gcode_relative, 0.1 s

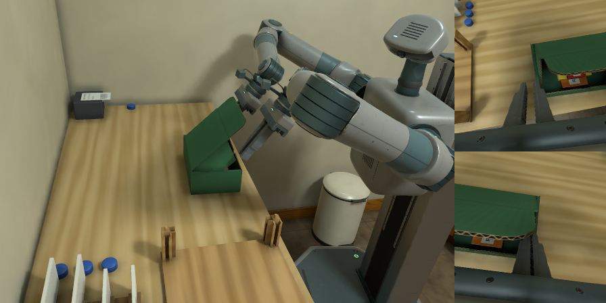R 574 -171 105, 59 8 -80, 13 -99 0, 2. L 518 64 150, 56 7 -82, 12 -99 0, 13. Base. Camera 662 1001 711, -8 -86 -51, -100 6 7

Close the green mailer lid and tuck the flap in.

T1 G91 G1 X0.0 Y0.0 Z0.0 A0.0 B0.0 C0.0 S0.0
T2 G91 G1 X13.1 Y3.1 Z20.4 A-1.1 B5.4 C0.4 S7.0
